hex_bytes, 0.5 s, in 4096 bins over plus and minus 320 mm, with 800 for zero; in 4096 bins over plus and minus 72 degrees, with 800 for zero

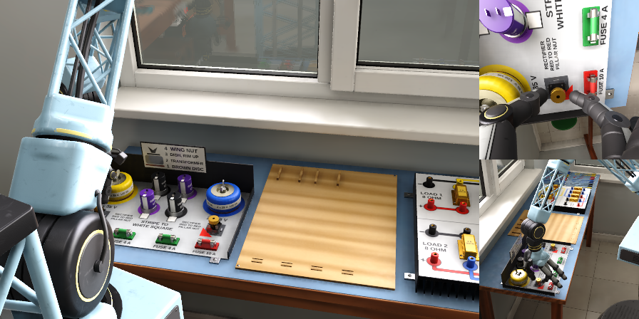R -387 800 1135, -2 100 -6, -39 -6 -92, 33, tips 0 -30 176, 30 124 157, 0 26 178, -30 124 158. Base. Camera 841, -2 52 85, 100 4 0

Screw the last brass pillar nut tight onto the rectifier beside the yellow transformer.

8057FB8048068017D9C8D80080D7FC8008067FE8008008008008067FC800800800
